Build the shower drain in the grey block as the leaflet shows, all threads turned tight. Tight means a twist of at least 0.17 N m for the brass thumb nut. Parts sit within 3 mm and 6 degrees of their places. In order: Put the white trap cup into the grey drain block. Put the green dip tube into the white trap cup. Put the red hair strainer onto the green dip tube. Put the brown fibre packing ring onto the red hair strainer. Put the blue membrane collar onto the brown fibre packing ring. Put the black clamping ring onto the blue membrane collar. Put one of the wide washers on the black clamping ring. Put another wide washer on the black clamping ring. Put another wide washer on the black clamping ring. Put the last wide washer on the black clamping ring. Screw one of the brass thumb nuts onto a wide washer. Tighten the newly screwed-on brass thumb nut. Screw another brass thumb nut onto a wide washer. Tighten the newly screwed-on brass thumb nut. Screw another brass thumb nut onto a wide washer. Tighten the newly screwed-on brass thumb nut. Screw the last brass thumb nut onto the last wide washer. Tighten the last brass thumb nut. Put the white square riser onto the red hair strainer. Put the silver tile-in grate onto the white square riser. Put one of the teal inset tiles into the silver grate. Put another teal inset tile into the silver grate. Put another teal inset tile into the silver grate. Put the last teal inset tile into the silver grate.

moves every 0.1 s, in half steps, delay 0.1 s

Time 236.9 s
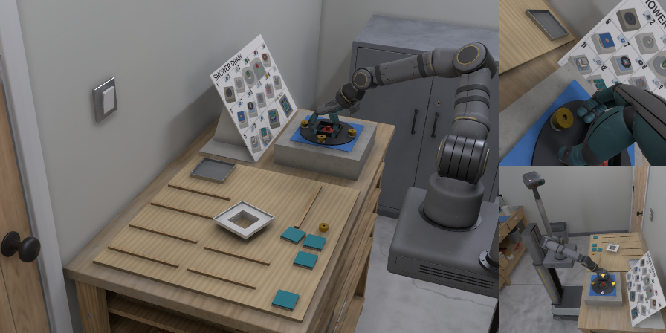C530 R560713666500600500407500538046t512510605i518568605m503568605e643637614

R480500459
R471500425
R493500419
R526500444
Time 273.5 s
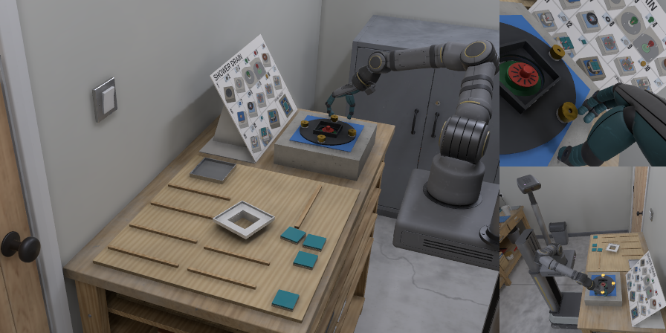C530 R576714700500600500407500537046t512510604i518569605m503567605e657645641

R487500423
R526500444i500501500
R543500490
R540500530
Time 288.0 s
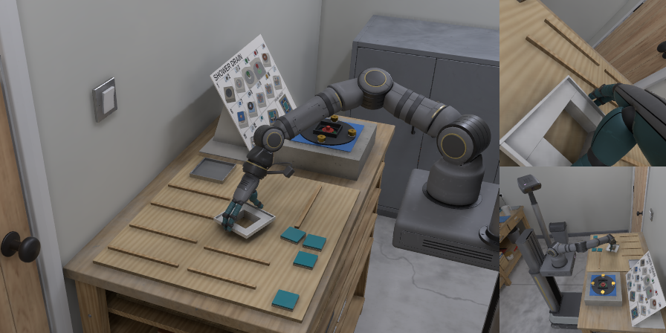C530 R500729574500600500434500425081t513474594i518601597m504598601e584659625

Rt500515507i500491504
Rt500515506i500490504m500494502
hold
hold
R500496500
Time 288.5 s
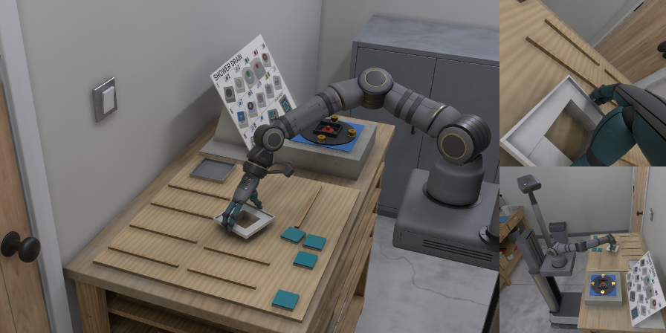C530 R500728574501600501434501425081t513478597i518599598m504599600e584659625

R500492500
R500484500
R501478503
R505470509497502501500
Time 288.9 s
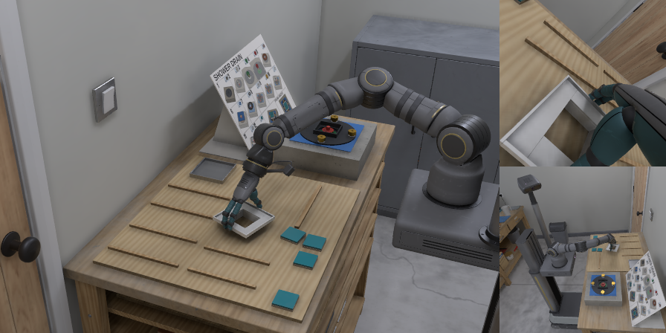C530 R500727574501600500434501425081t513478597i518599598m504599600e584658625

R511466515497504501500
R522462535500508500500t500512505i499489505m500493502
R534464553500514500500e546466535
R549466579500520500500
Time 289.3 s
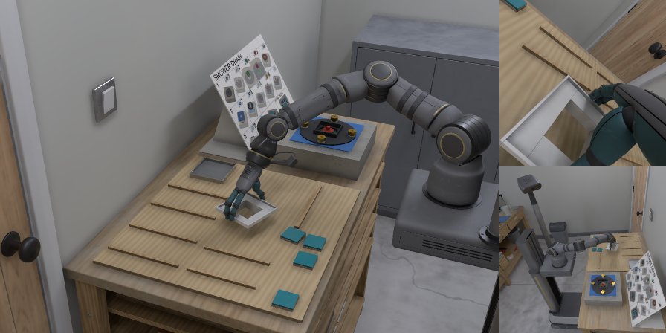C530 R502721578500600500432500427081t513478597i518600598m504599600e587655627

R561468597500526500500
R568468607501530498500
R571472610501534498500
R570472612501536498500
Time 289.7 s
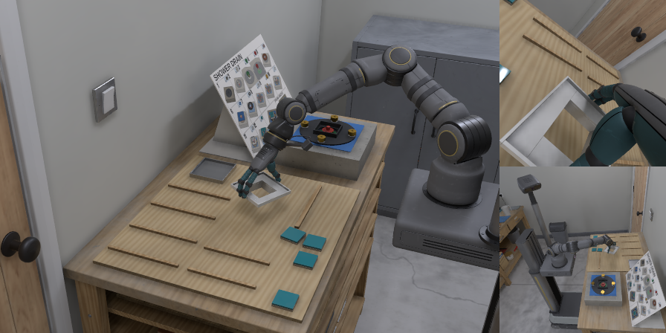C530 R512716594500600500421500439081t513478597i517599598m503599600e600647635

R572472613499540497500
R572472613499540497500e599458507
R570472612500542500500e596462499
R570472612500542500500t499511505i500488504e591466490
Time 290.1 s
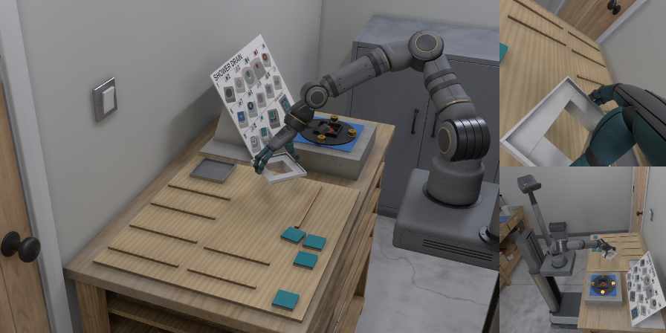C530 R525711614500600500409500459081t513478597i517599598m503599600e618638638

R570472612501544498500e585466484
R570472612501544498500
R570472612501544498500
R570472612501542498500
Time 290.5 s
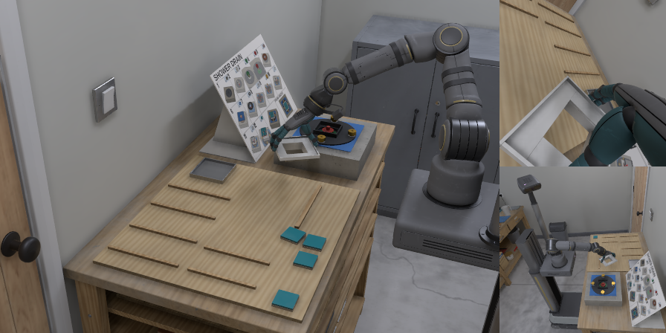C530 R537706633500600500401500484081t512477597i518598598m504599600e633632636

R570472612501542498500
R570472612500540500500
R570472612500540500500
R570474612500536500500
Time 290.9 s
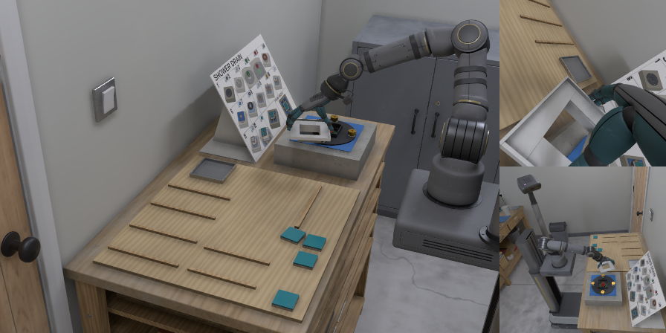C530 R549701653500600500400500509081t512477597i518598598m504599600e644628632

R569476609501534498500
R562488600501530498500e528508501
R552500587501524498500e519512506
R540520565500518500500
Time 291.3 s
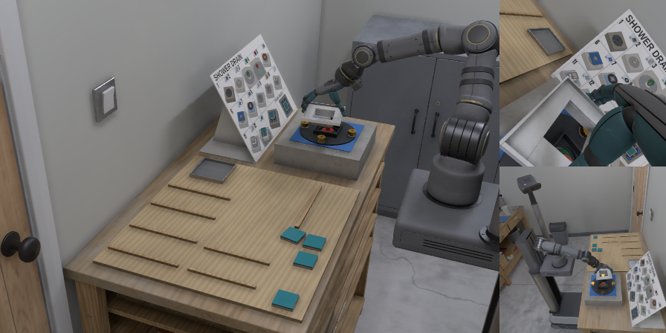C530 R560698671501600499404501529081t512477597i518598598m504599600e650628630

R527536544500514500500
R514542523500510500500
R504538510501506498500
R499526502
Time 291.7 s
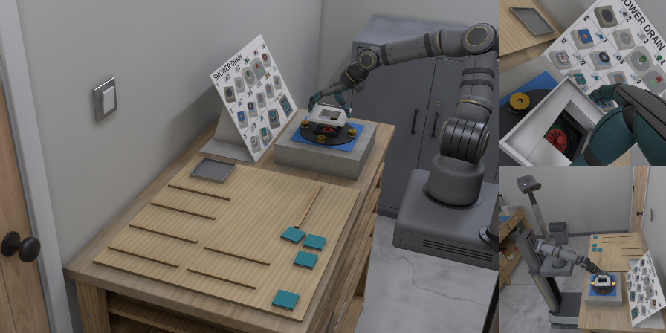C530 R565704679501600499407501537081t512477597i518598598m504599600e652630632

Rt500511504i499489504
hold
hold
hold
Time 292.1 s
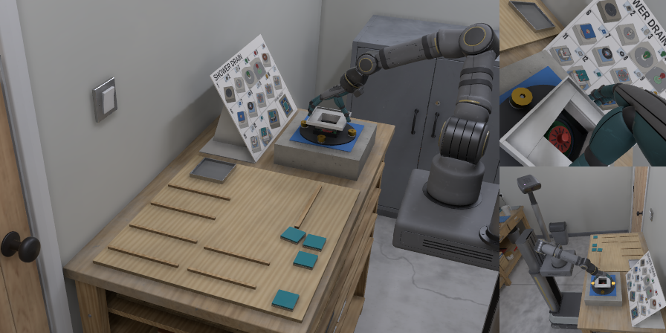C530 R565706679501600499407501537081t513478597i517599598m504599600e651631632

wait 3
R498500499
hold
hold
R499502502497500501500
R499504502496500500500t498509504m501493502
R499506502496500500500
hold
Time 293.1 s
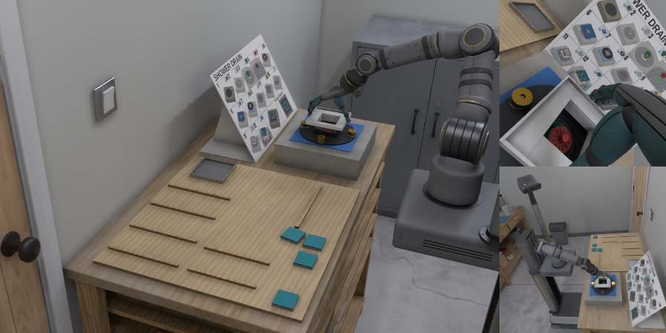C530 R565707679501600498407501537081t513478597i517599598m504599600e651631633

R500504500
R500504500
R500506500
R498506499
